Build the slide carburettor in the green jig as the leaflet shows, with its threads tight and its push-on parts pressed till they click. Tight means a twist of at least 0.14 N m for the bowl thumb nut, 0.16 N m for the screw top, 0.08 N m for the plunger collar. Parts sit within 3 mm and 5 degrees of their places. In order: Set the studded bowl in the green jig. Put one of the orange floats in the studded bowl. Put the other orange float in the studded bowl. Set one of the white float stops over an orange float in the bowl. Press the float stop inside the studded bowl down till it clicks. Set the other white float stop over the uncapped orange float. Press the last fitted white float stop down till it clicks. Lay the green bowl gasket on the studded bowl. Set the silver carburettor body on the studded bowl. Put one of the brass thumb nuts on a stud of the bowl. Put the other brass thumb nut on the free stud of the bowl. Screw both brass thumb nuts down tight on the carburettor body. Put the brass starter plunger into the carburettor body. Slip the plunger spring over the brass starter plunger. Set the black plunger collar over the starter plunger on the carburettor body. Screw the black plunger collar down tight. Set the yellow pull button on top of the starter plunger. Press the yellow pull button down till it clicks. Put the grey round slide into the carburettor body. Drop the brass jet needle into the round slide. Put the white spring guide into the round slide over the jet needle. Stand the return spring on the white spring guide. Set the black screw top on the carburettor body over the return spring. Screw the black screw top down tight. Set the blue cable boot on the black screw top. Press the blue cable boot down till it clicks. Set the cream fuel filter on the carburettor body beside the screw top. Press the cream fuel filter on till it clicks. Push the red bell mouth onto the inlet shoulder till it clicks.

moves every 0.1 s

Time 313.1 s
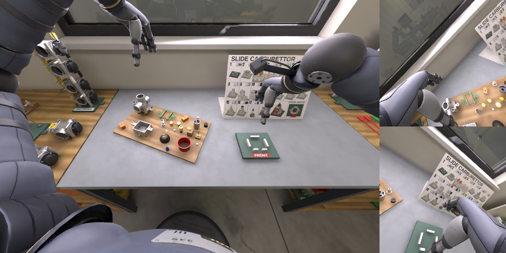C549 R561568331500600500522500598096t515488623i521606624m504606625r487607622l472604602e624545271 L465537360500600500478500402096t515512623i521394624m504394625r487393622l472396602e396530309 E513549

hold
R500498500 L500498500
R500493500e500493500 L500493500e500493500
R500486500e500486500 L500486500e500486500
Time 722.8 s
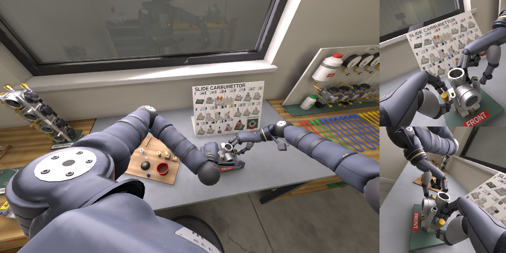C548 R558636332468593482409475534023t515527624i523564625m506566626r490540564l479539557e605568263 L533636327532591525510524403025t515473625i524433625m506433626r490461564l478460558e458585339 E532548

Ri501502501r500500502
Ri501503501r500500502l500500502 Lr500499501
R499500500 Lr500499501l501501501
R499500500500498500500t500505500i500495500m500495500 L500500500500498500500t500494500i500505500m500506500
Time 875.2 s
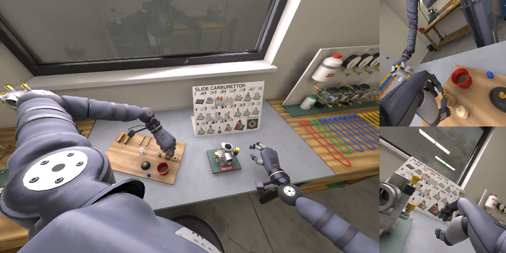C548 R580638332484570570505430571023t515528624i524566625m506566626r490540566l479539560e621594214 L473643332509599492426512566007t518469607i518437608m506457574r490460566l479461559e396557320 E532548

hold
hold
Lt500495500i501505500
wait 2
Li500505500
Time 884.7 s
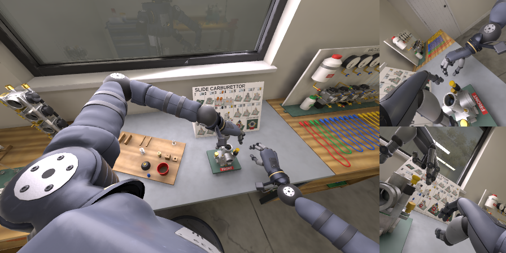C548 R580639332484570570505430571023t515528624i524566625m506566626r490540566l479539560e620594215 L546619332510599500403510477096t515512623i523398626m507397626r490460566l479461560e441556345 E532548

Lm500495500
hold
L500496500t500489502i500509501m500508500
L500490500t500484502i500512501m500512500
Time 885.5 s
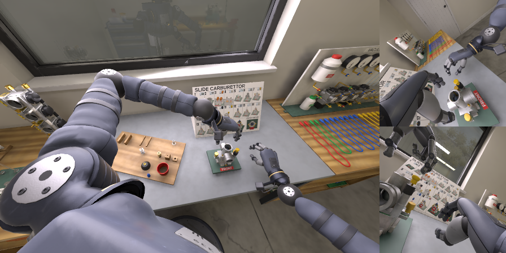C548 R580639332484570570505430571023t515528624i524566625m506566626r490540566l479539560e620594215 L541613334509600501403509478067t515496625i524415626m506414625r490460566l479461560e437553344 E532548

L472503510500501501500t500493499i500511500m500512500
L468510512500501501500t500490500i500512500m500512500
L466516513499501502500t500489500i500512500m500512500e469500489
L465518513499501502500t500489500i500506500m500511500e471498488
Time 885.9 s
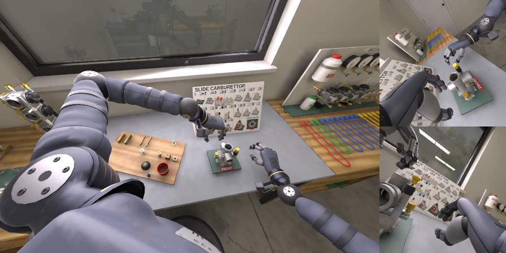C548 R580638332484570570505430571023t515528624i524566625m506566626r490540566l479539560e621594215 L528617338507600500403507479041t515485625i524430626m506428625r490460566l479461560e424552340 E532548

L465517514500501502500t500490500i500506500m500505500
L465516514500501502500t500490500i500503500m500504500
L465517513500501502500t501495499i500506499m500504499
L465517513500502501500t502478493i499513496m499513495r500500498l500500498
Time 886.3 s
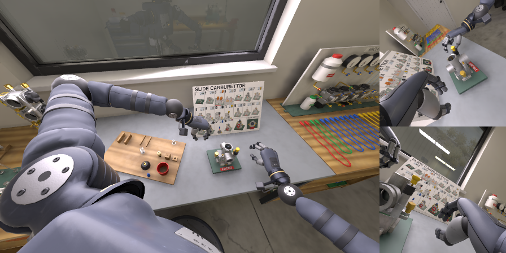C548 R580638332484570570505430571023t515528624i524566625m506566626r490540566l479539560e621594215 L515623344505600500402505480027t515475624i524434625m506434625r490460566l479461560e412552334 E532548

L464518513500502501500t500497499i500501499m500502499r500499500l500501500
L465517514500501502500t501484496i499505498m500506498r500500498l500500499
L465517513500501502500t499508503i501492502m501493503r500500501l500500501
L465517513500501502500
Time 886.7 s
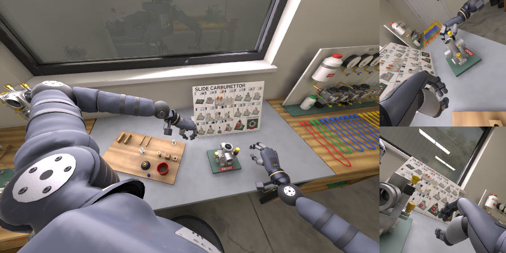C548 R580638332484570570505430571023t515528624i524566625m506566626r490540566l479539560e621594215 L497632350503600500402503482013t516465622i523438624m506438624r490460565l479461559e403554327 E532548

L466516513500501502500t499510503m500494502
L468515512
L471514511501501501500
L475512510
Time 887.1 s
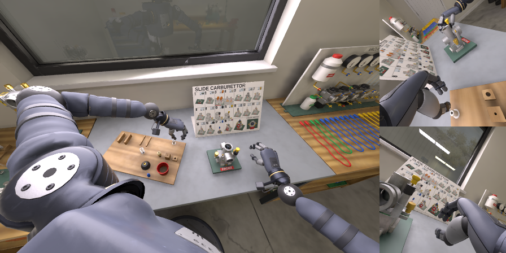C548 R580638332484570570505430571023t515528624i524566625m506566626r490540566l479539560e621594215 L484638355501600500401501484024t515473624i524434625m506434625r490460566l478461560e397554322 E532548

L479510509500501501500
L482509507500501502500
L487506505
L494503502
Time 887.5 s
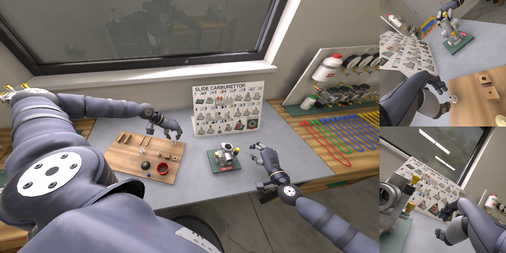C548 R580638332484570570505430571023t515528624i524566625m506566626r490540566l479539560e621594214 L477641358500600500401500485024t515473624i524434625m506434625r490460566l478461560e395555319 E532548

hold
hold
hold
L500505496
L500510492
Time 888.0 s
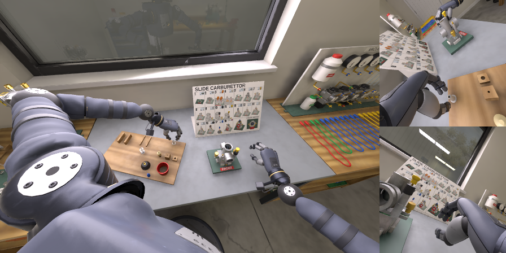C548 R580638332484570570505430571023t515528624i524566625m506566626r490540566l479539560e621594215 L477643357500600500401500484024t515473624i524434625m506434625r490460566l478461560e395555319 E532548

L500512494
L501511498
L500507500
hold
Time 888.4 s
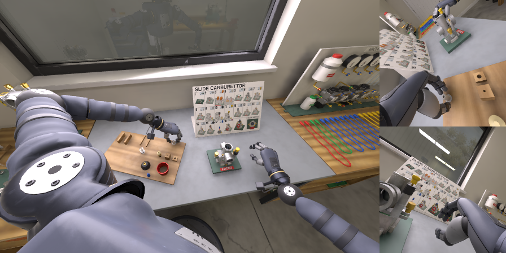C548 R580638332484570570505430571023t515528624i524566625m506566626r490540566l479539560e621594214 L477647355500600500401500485024t515473624i524434625m506434625r490460566l478461560e396556320 E532548

L500500500
hold
Lt500494500i500503500m500504500
Li500504500m500505500
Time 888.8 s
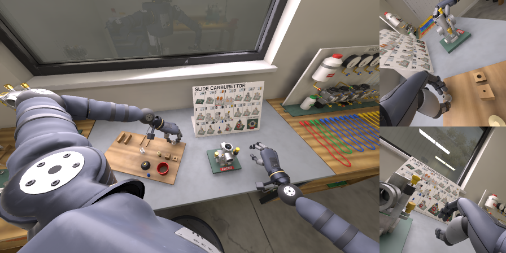C548 R580638332484570570505430571023t515528624i524566625m506566626r490540566l479539560e621594215 L478647355500600500401500485023t515472625i524434625m506435625r490460566l478461560e396556320 E532548

Lt500494500i500504500m500505500
Lt500495500i500504500m500505500
Lt500495500i500504500m500505500
Lt500495500i500504500m500505500
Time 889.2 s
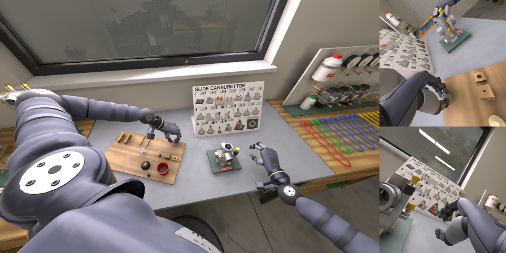C548 R580638332484570570505430571023t515528624i524566625m506566626r490540566l479539560e621594215 L478647355500600500401500485009t515465625i524439625m506441625r490460566l478461560e396556320 E532548

Lt500495500i500505500m500505500
Lt500500499i500505500m500500499
Lt500495498i499501499m500502498
Lt501492497i499501499m500503498r500500497l500500498
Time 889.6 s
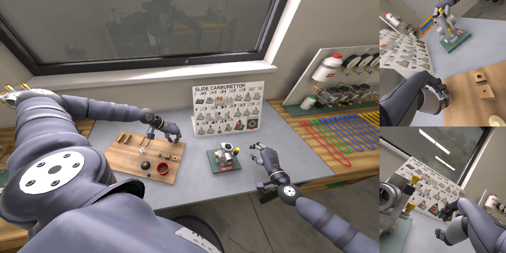C548 R580638332484570570505430571023t515528624i524566625m506566626r490540566l479539560e621594215 L478647355500600500401500485007t515464625i524443626m506443625r490460566l478461560e396556320 E532548

Lt501493498i499500499m500503499l501500497
Lt501495499m500502500r500500497
Lt500496499i499502499r500500497l501499498
Lr500499498l500499498
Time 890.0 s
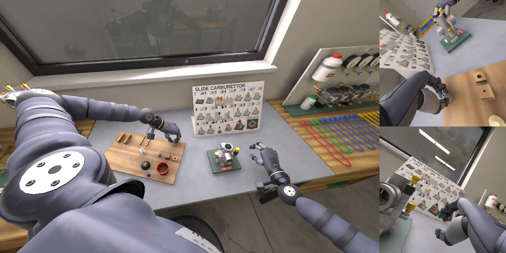C548 R580638332484570570505430571023t515528624i524566625m506566626r490540566l479539560e621594215 L478647355500600500401500485006t515463624i524441625m507443626r490460562l479461557e396556320 E532548

hold
L500498500
L500491500
L502482499
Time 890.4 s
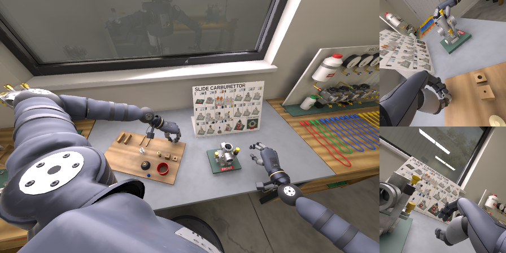C548 R580638332484570570505430571023t515528624i524566625m506566626r490540566l479539560e621594214 L478644356500600500401500484006t515463624i523441625m507443626r490459561l479460555e395555320 E532548

L508473497t500495499m500503499r500499499
L517469493l500500499
L530471489e506494509
L541475485e516494517
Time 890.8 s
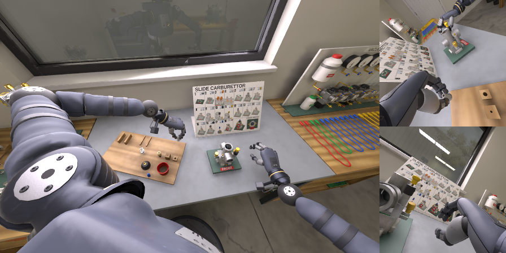C548 R580638332484570570505430571023t515528624i524566625m506566626r490540566l479539560e621594215 L487632352500600500401500484006t515463625i523441625m507443626r490458560l479460554e395554320 E532548

L546477483
L547478482t500494498m499503498r499500499
L547477482
L548477482e533494526
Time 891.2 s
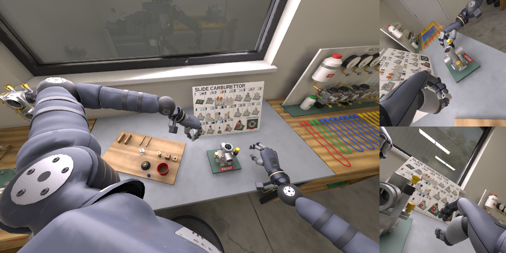C548 R580638332484570570505430571023t515528624i524566625m506566626r490540566l479539560e621594215 L504624346500600501401500485006t515463625i523441625m506443625r490458560l478460554e406552329 E532548

L548477482e537491525
L547477483e539491523
L547477483e541492521
L547477482e545490519
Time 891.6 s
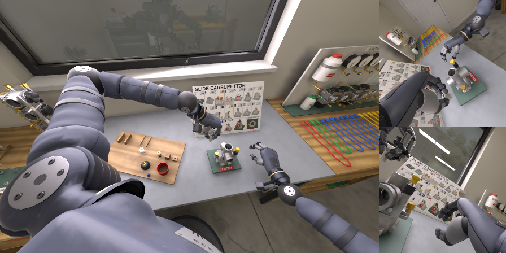C548 R580638332484570570505430571023t515528624i524566625m506566626r490540566l479539560e621594215 L527613337500600500401500485006t515462624i523441625m506443625r490458560l478460554e423548339 E532548

L546478483e546489516
L543483484e546491512
L534498487
L522513491
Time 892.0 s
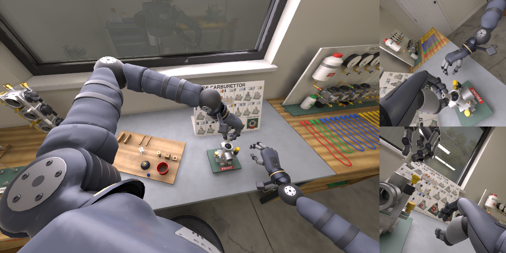C548 R580637332484570570505430571023t515528624i524566625m506566626r490540566l479539560e621593215 L543608331499600500401499485006t515462624i523441625m506443625r490458560l478460554e441544345 E532548

L510519496
L502517499
L499510500
hold
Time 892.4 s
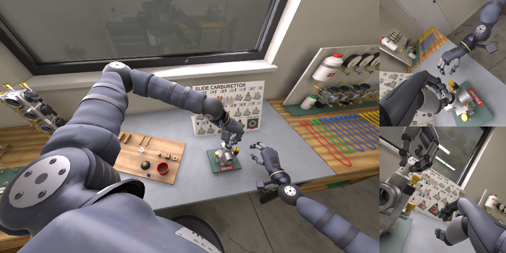C548 R580637332484570570505430571023t515528624i524566625m506566626r490540566l479539560e621593214 L545614330500600500401500485006t515462624i523441625m506443625r490458560l478460554e445548346 E532548

hold
Lt499495498i500503499r500500499l500500499
hold
L499501501499500499500
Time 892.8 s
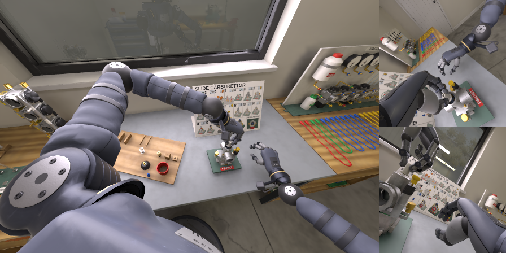C548 R580637332484570570505430571023t515528624i524566625m506566626r490540566l479539560e621593215 L545614331500600500401500484006t515463624i524441625m506443625r490458559l478460553e445548346 E532548

L500502501497500499500
L500503501497500499500
L500504501497500499500
L499506500498500499500
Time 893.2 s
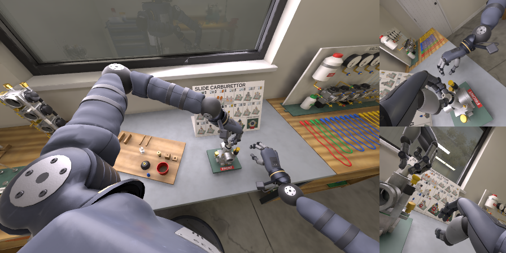C548 R580637332484570570505430571023t515528624i524566625m506566626r490540566l479539560e621593215 L545615331501600496401501485006t514463624i524441625m506443625r490458559l478460553e444549346 E532548

L499508500
L500508499
L500507499
L500504500
